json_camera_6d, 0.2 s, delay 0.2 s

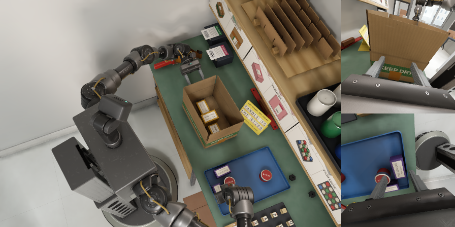R 251 384 1395, -5 22 97, -93 35 -13, 60. L 145 -170 1598, 38 91 -15, -92 36 -14, 70. Base. Camera 1535, -3 -40 -91
{"right": {"position": [0.251, 0.384, 1.395], "rotation": [0.369, 0.911, -0.182, -0.928, 0.350, -0.128], "gripper": 0.060}, "left": {"position": [0.145, -0.170, 1.598], "rotation": [0.068, -0.195, -0.978, -0.922, 0.362, -0.137], "gripper": 0.070}, "base": [0.000, 0.000, 0.000]}

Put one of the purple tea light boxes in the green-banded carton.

{"right": {"position": [0.253, 0.406, 1.445], "rotation": [0.368, 0.912, -0.181, -0.928, 0.350, -0.127], "gripper": 0.061}, "left": {"position": [0.146, -0.169, 1.598], "rotation": [0.069, -0.195, -0.978, -0.922, 0.362, -0.137], "gripper": 0.070}, "base": [0.000, 0.000, 0.000]}
